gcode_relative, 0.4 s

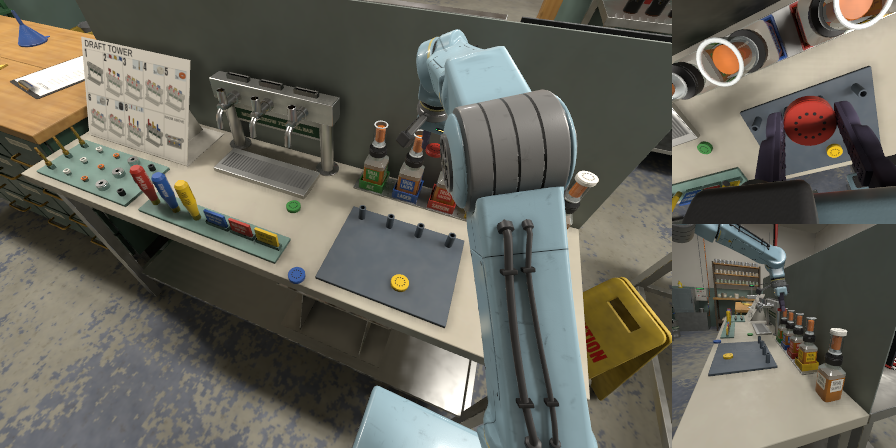R 638 273 1040, 19 -3 -98, -15 -99 0, 39. Base. Camera 10 216 1472, 59 26 -77, 41 -91 0

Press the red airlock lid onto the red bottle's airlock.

G91 G1 X53.5 Y-44.0 Z19.9 A0.2 B-0.3 C0.5 S24.0
